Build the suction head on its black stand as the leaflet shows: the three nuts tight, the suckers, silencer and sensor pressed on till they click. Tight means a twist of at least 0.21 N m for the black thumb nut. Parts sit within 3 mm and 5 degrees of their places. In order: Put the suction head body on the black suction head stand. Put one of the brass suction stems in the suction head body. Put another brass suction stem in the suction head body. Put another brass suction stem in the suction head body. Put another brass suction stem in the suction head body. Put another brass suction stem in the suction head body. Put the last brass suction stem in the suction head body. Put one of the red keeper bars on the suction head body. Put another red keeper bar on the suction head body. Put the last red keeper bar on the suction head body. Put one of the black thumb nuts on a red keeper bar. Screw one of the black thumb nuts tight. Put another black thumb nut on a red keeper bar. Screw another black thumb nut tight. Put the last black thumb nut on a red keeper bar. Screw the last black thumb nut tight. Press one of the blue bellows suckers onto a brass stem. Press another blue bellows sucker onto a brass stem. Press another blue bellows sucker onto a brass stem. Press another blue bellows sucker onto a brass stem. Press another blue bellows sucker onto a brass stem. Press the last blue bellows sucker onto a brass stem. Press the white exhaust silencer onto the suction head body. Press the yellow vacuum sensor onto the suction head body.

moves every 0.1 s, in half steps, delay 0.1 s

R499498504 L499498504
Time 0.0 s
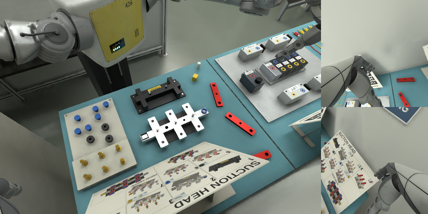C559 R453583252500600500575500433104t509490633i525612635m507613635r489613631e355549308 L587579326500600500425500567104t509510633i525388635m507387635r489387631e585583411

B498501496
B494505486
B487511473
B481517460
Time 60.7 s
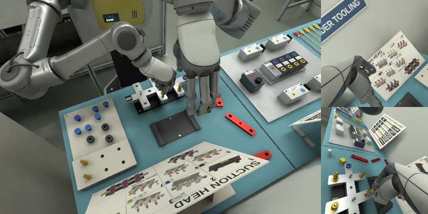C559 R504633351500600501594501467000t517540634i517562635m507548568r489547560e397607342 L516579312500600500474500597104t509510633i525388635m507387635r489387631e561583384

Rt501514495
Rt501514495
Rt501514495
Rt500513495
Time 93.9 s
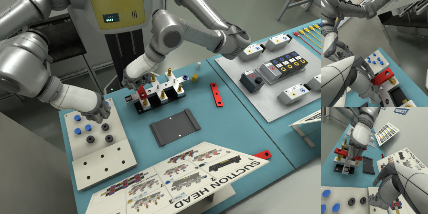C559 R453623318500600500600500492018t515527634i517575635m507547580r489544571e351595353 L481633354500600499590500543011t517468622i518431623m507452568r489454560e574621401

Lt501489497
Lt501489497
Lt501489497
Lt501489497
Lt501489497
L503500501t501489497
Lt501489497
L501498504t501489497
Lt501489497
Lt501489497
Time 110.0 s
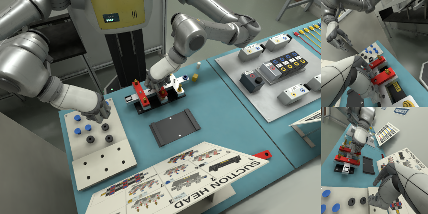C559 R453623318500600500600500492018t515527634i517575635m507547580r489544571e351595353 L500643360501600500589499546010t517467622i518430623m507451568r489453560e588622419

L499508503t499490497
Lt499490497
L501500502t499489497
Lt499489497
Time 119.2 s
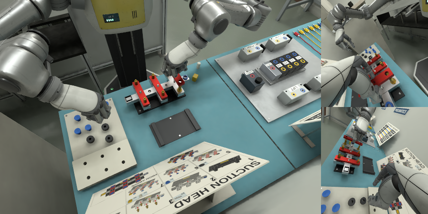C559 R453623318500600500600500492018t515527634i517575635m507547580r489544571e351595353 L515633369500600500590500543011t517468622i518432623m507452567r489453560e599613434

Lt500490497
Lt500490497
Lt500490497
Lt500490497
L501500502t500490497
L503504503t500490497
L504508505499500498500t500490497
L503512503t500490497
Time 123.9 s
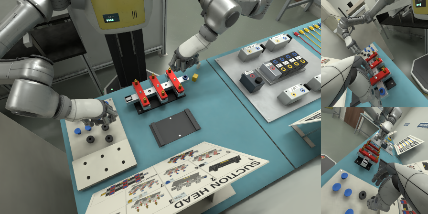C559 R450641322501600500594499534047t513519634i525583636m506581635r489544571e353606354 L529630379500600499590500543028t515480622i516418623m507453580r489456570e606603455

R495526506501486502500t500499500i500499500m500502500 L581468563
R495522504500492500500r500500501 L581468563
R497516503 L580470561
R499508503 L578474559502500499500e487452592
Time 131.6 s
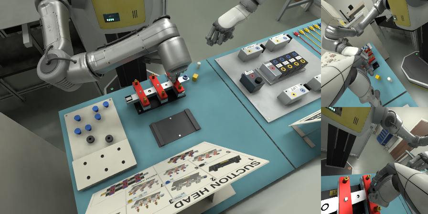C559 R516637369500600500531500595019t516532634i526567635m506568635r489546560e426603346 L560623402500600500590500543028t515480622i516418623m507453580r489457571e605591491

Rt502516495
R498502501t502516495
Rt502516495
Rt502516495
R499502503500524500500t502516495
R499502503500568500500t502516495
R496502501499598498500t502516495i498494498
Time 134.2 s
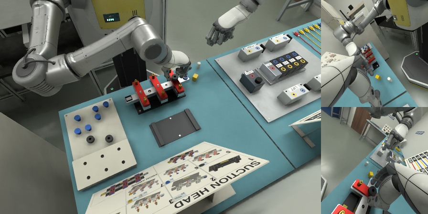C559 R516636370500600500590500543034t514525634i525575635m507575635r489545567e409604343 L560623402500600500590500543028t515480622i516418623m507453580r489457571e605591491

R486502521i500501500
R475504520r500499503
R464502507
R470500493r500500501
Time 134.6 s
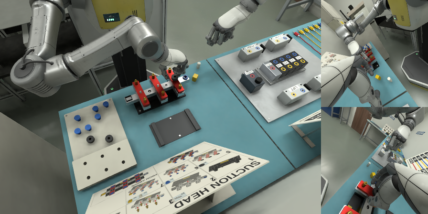C559 R512637372500600500590500543035t514525634i525576635m507578636r489543571e406606342 L560623402500600500590500543028t515480622i516418623m507453580r489457571e605591491

R490500480
R504500473m500493498
R511500467m499490498
R510500465m499487497
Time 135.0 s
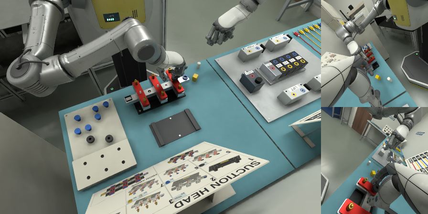C559 R513637368500600501590499544040t514525634i527581636m507581636r489544571e405605342 L560623402500600500590500543028t515480622i516418623m507453580r489457571e605591491

R508500464m499487497
R521500481i498492499m500490497
R548500512i498488499m500499500
R548500533i499490499m500504501
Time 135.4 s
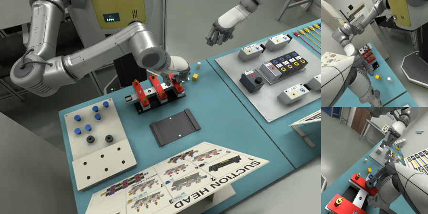C559 R520637366500600501590500543031t514525634i525574635m507571634r489544571e411605343 L559623401500600500590500543028t515480622i516418623m507453580r489457571e605591491

R519498534i500498500m500505502
R491498530i500502500
R479498534t501504500
R482498537t501508500m500501500
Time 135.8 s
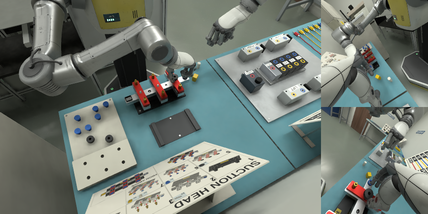C559 R519637371500600500590500543041t513518635i525574635m507575635r489544571e413605343 L559623401500600500590500543028t515480622i516418623m507453580r489457571e605591491

R489498537t502511499
R477500520t502513499
R448500489t502512498
R446498469t501506499
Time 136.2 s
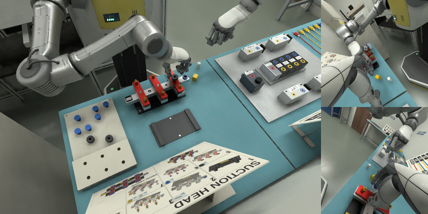C559 R514637374500600500590500543030t515529634i525575635m507576635r489544571e408606343 L560623402500600500590500543028t515480622i516418623m507453580r489457571e605591491

R475498468t500498500
R501500470t499496501m500495499
R513500467t499496501m499490498
R512500465m498487497
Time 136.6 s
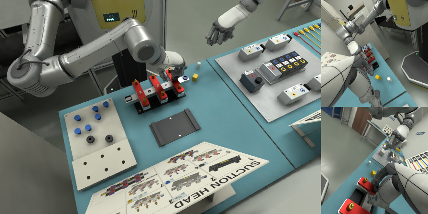C559 R513637368500600501590499544038t515527634i526580636m507582637r489544571e405606342 L560623402500600500590500543028t515480622i516418623m507453580r489457571e605591491

R508500464m499487497
R519500481i499493500m499490498
R546500513i498489499m500499500
R548498533i499491499m500504501
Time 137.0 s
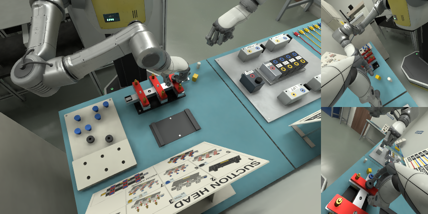C559 R520638366500600501590500543031t514526634i525574635m506571634r489544571e411605343 L559623401500600500590500543028t515480622i516418623m507453580r489457571e605591491

R519496534i500498500
R491498530i500502500
R481500531
R482500537t501507499i500502500e496500499
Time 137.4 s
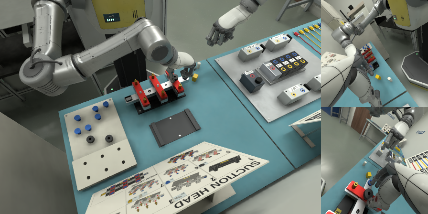C559 R519637371500600500590500543041t513518635i525575635m506575635r489544571e413605343 L559623401500600500590500543028t515480622i516418623m507453580r489457571e605591491

R489500537t502511498
R477498520t502512498
R448498489t502513498
R445498471
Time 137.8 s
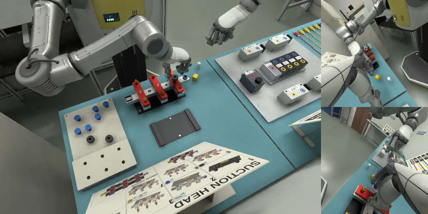C559 R514637374500600500590500543030t515529633i525575635m506575635r489544571e407605343 L560623402500600500590500543028t515480622i516418623m507453580r489457571e605591491

R473498469t500499500
R501500470t499496501
R513502467t499495501m499490498
R511502463m499488498
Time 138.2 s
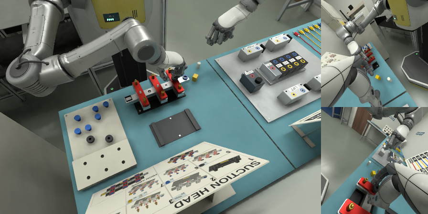C559 R512637368500600500590499544037t515527634i526578636m507583637r489544571e405605342 L560623402500600500590500543028t515480622i516418623m507453580r489457571e605591491

R508500464m499488497
R520500483i499493499m500491497
R546500513i498489499m500499500
R548500531i499491499m500503501
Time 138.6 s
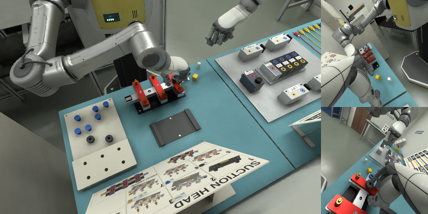C559 R520638366500600501590500543031t515526634i525574635m507572634r489544571e411604343 L559623401500600500590500543028t515480622i516418623m507453580r489457571e605591491

R519498534i500498500m500504502
R491498530i500502500m500503501
R479498534
R482498537t501508499i500502500
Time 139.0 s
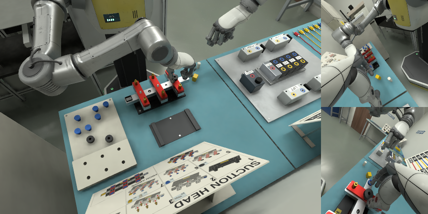C559 R519638371500600500590500543041t513518635i525575635m507575636r489544571e413605343 L559623401500600500590500543028t515480622i516418623m507453580r489457571e605591491

R489498537t502511499
R476498518t502513499
R448500489t502513499
R447500471
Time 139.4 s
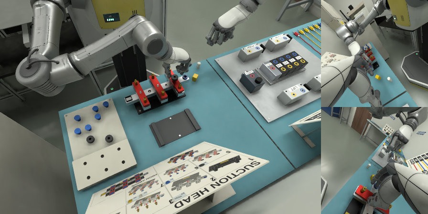C559 R512638373500600500590500543030t515530634i525576635m507576636r489544571e408606343 L560623402500600500590500543028t515480622i516418623m507453580r489457571e605591491

R473498469t500499500
R501500470t499496500
R513500467t499495500m499490497
R511500463m499488497
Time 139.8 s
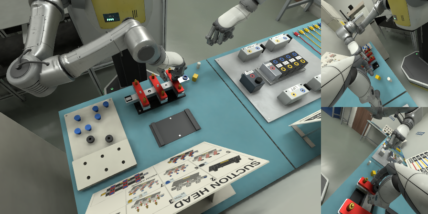C559 R512638368500600500590499544037t515527634i526578636m507583637r489544571e405605342 L560623402500600500590500543028t515480622i516418623m507453580r489457571e605591491

R508500464m499488497
R520500483i498492499m500491497
R546500513i498489499m500499500
R548498533i499491499m500503501
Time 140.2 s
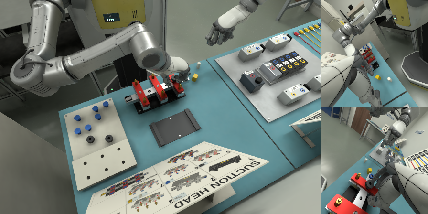C559 R520638366500600501590500543031t515526634i525574635m507572634r489544571e411605343 L559623401500600500590500543028t515480622i516418623m507453580r489457571e605591491

R519498534i500499500m500504502
R491498530i500502500m500503501
R479498532t501504500
R482498537t501508500
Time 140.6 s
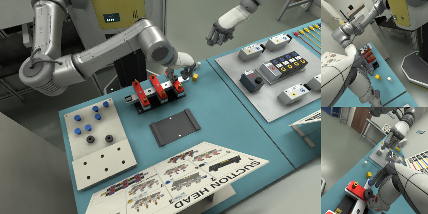C559 R519638372500600500590500543041t513518635i525575635m507575635r489544571e413605343 L559623401500600500590500543028t515480622i516418623m507453580r489457571e605591491

R489500537t502511499
R477500520t502513499
R448498489t502513498
R446498469t501507499
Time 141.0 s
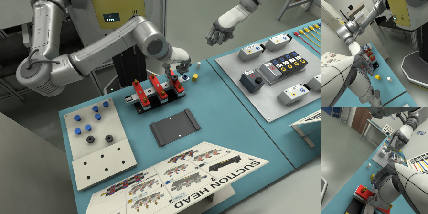C559 R512638373500600500590500543029t515530634i525575635m507576636r489544571e408606343 L560623402500600500590500543028t515480622i516418623m507453580r489457571e605591491

R473500469t500498500
R501500470t499495501
R513500467m499490498
R511500463m499488497
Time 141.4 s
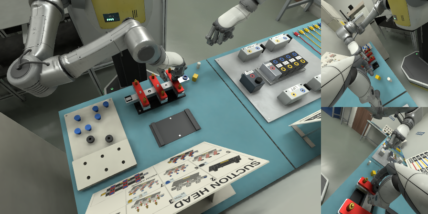C559 R513638368500600501590499544038t515527634i527580636m507581637r489544571e405606342 L560623402500600500590500543028t515480622i516418623m507453580r489457571e605591491

R508500464m499488497
R502500474i499493500m499491498
R498500486i498489499m500499500
Ri499487499m500503501
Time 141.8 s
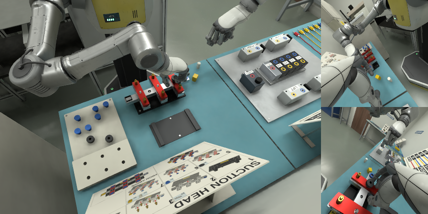C559 R514638363500600501590499543035t515526634i526583636m506572634r489544571e406605342 L560623401500600500590500543028t515480622i516418623m507453580r489457571e605591491

Ri499486498m501504501
Ri499486498m500503501
R507500508i499485497
R538500526i499484497m500501500e545492504
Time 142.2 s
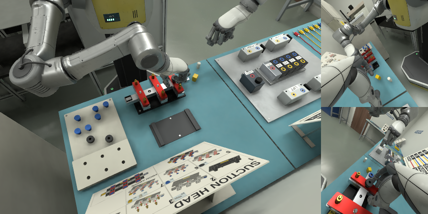C559 R516638364500600500590500543033t514526634i525574635m507575635r489544571e408605343 L560623402500600500590500543028t515480622i516418623m507453580r489457571e605591491

R545500536i499487497
R521500533i500498500
R493500530i500507502
R482498531i501509502
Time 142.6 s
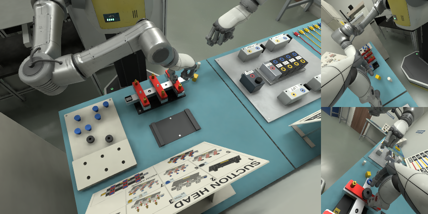C559 R520638370500600500590500543038t513519635i525570635m507576635r489544571e413604343 L560623401500600500590500543028t515480622i516418623m507453580r489457571e605591491

R482500537t501507499
R487500538t502510498
R478498524t502513498i500501500
R451498492t502513498
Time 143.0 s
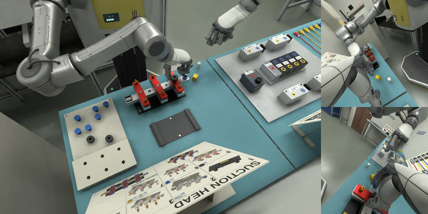C559 R516638375500600500590500543032t515527634i526575636m507576635r489544571e411605343 L560623402500600500590500543028t515480622i516418623m507453580r489457571e605591491

R445500471t501508499
R471500467t500499501
R499500471t499496501
R511500467t499495501m499491498
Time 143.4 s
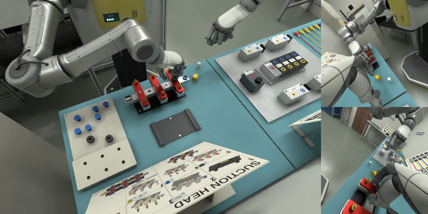C559 R511638370501600500590499544035t515529634i526575635m508584637r489544571e404605342 L560623402500600500590500543028t515480622i516418623m507453580r489457571e605591491

R511500463m498488498
R508500464m499487497
R519500479i498493499m499490498
R545500509i497489499m500499500
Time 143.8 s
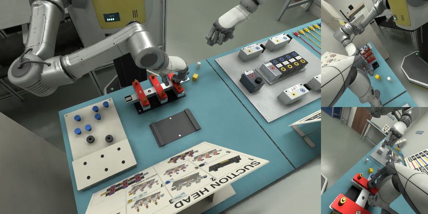C559 R516638364500600501590500543032t514526634i526578636m506571634r489544571e407605342 L559623401500600500590500543028t515480622i516418623m507453580r489457571e605591491

R550500530i498490498m500504501
R522498535i500498500
R493496532i501502500
R481498531
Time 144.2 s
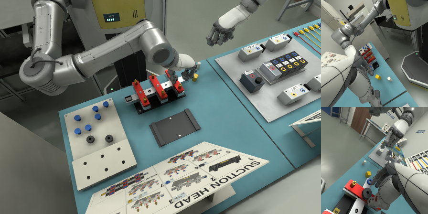C559 R520638370500600500590500543040t513518635i526574635m506575635r489544571e413604343 L560623401500600500590500543028t515480622i516418623m507453580r489457571e605591491

R482498535t501508499
R487498538t502511499
R478498524t502513498
R451498492t502513498
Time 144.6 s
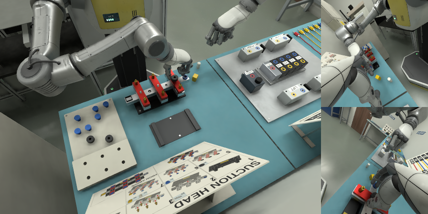C559 R517638375500600500590500543035t514524634i526575635m506575635r489544571e411605343 L560623402500600500590500543028t515480622i516418623m507453580r489457571e605591491

R445498471
R471500467t500499500
R499500469t499495501
R511500467m499491498
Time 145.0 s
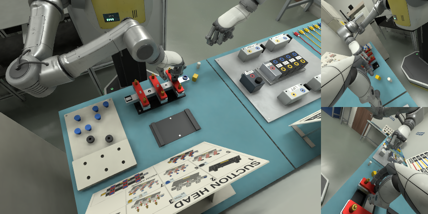C559 R511638370501600500590499544035t515529633i526575635m508584637r489544571e404606342 L560623402500600500590500543028t515480622i516418623m507453580r489457571e605591491

R511502463m499488498
R509500463m499488497
R511498476i498494499m500489497
R520498498i497489499m500497499
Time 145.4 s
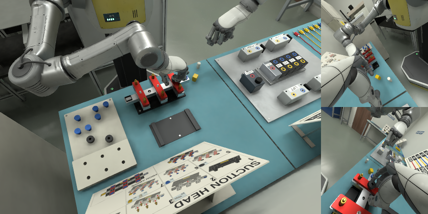C559 R515638364500600501590500543034t515526634i527582636m507571634r489544571e407605342 L560623402500600500590500543028t515480622i516418623m507453580r489457571e605591491

R521496519i496487499m500503501
R504496532i498491499m500505502
R490496528i500499500
R488496514i501503500
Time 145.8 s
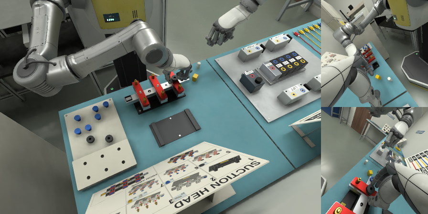C559 R516638369500600500590500543031t515526634i524571635m507575635r489544571e409605343 L560623402500600500590500543028t515480622i516418623m507453580r489457571e605591491

Ri501504500
hold
hold
hold
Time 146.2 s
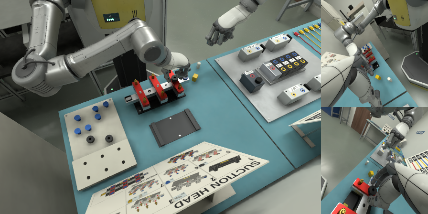C559 R516638369500600500590500543033t515526634i525575635m507575636r489544571e409605343 L560623402500600500590500543028t515480622i516418623m507453580r489457571e605591491

R499498503t500501500m500498499
Rt501505500i500497500m500494499
Rm500495500
Rt501504500i500496500m500496500
Rt500499500i500496500m500496500
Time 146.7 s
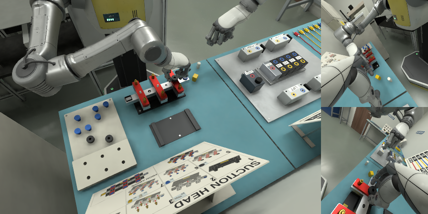C559 R516638369500600500590500543025t515530634i525572635m507570635r489544571e409605343 L560623402500600500590500543028t515480622i516418623m507453580r489457571e605591491

Rm500495500
R499498503i500496500
Ri500496500m500501500
hold
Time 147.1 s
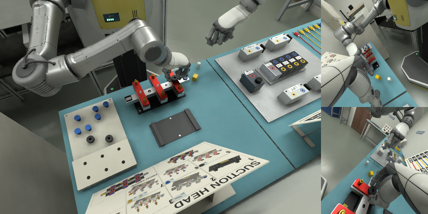C559 R516638369500600500590500543023t515528634i526568635m507567636r489544571e409605343 L560623402500600500590500543028t515480622i516418623m507453580r489457571e605591491

Rt500502500i500501500m500499500
Rt501512498i499496499m500493498r500500499
Rt502522494i498491497m499488496r500500497
Rt502520494
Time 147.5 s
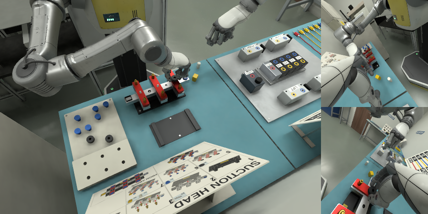C559 R516638369500600500590500543019t515531634i525567635m506566635r489544569e409605343 L560623402500600500590500543028t515480622i516418623m507453580r489457571e605591491

Rt502522493i499490496m499489495r500500497
Rt502524492i499488496m500488495r500500497
Rt502527490i498487495m500487494r500500497
R497498503500502500500t503530488i497485495m500485493r500500497
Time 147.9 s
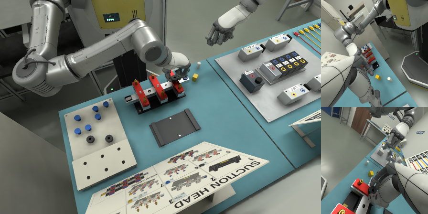C559 R516638369500600500590500543018t515532634i525567635m507566635r489544566e409605343 L560623401500600500590500543028t515480622i516418623m507453580r489457571e605591491

R497498503500522500500t503530488r500501497
R497498503500544500500t502530488r500501497
R497498503500556500500t502530489r500501497
R497498503499560498500t502529489
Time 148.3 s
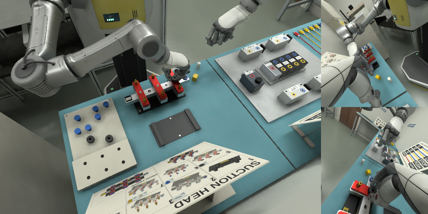C559 R516638369500600500598500518018t516532634i525567635m507566635r489545562e408606343 L560623402500600500590500543028t515480622i516418623m507453580r489457571e605591491

R497498505499560498500t502529489r500501498
R497498505500560500500t502530488
R497498505500560500500t502530488i498486495r499502499
R497498505500558500500t502530488
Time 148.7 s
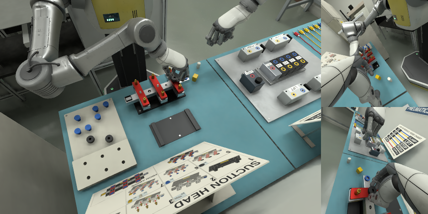C559 R516638369500600501595500470018t515532634i526566635m508566635r489547560e410609344 L560623401500600500590500543028t515480622i516418623m507453580r489457571e605591491

R497498505500538500500t502530488
R499498504498516501500t502530488
Rt502530488m498484492
Rt502530488
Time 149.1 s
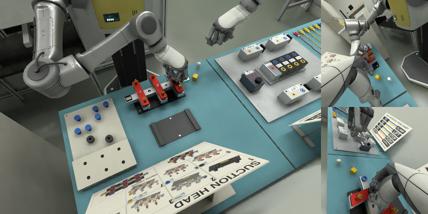C559 R516638369500600500591500459019t515531634i526566635m508567635r488547560e413609344 L560623402500600500590500543028t515480622i516418623m507453580r489457571e605591491

Rt502524492i498490496m498487494
R497496503t500510498i499496499m500495498
Rt500499500i500501500m501500500
Rm501500500
Ri500501500m500500499
Rt500499500i500501500m500500499
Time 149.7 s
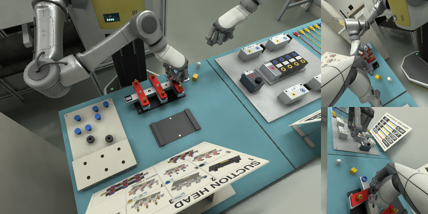C559 R516638370500600500591500459023t515529634i526568635m508569636r488547560e413609344 L560623402500600500590500543028t515480622i516418623m507453580r489457571e605591491

R498496501t500498500i500502500m500502500
R498484501t499494500i500507500m500507500r500499503
R496468501t499493500i500510500m499511500r500499505
R491448492500498500500t499491500i500512500m499511500r500499506
R485432480500492500500t499495500r501499506
